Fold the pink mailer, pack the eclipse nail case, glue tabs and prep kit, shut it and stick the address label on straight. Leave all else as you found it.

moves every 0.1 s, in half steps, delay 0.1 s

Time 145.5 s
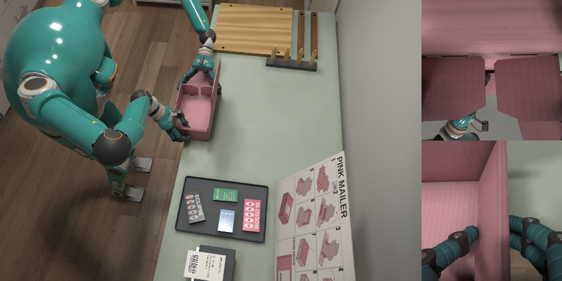C559 R469766417556583496489503401029t500477646i512523647m488523647e432682354 L482762464484537409598494480126t500577643i512419642m488420642e454699568

Lt500477507i500524508m500519507
Rm500498500
hold
L499502496
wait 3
R502500498500502500500t500503499i500495499m500495499
R501498494t500512496i500488497m500488497
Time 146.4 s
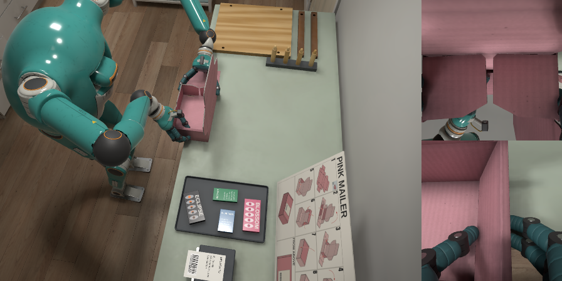C559 R469766417556583496489503401030t500477646i512524647m488523647e432682354 L483762464484537409598494480126t500577643i512420642m488421642e454699568

R501496492t500521491i500481493m500481493
R499496492502502500500t500526487i500477491m500477490
R499494494t500519490m500480491 Lt500478506i500525507m500520506
R500494498500502500500t500515493i500482493m500481492
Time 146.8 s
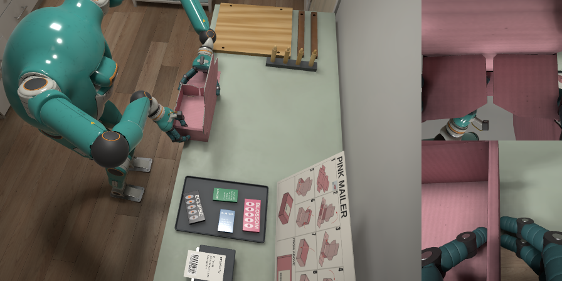C559 R469766415556583496487504401005t500491640i512513644m488513644e431681352 L482762464483537409598494480126t500577643i512420643m488421642e454699568

R500496500i500484494m500482493
hold
Rt500516493i500484494
Rm500482492
Rt500517492i500483493m500481492 Lm500518506
Lt500484505i500517506m500513505
